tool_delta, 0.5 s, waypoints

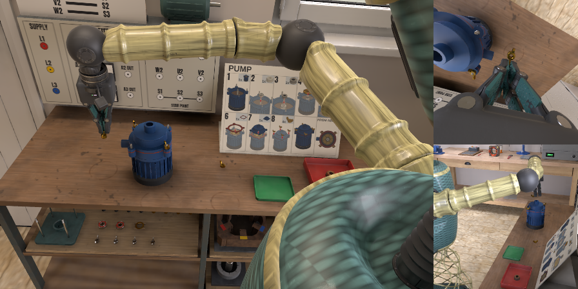R -269 503 709, -3 99 14, -99 -1 -12, 2. Base. Camera 693, 5 62 79, 100 -7 0

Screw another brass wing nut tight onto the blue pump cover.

R440388456507501540498 B500500500
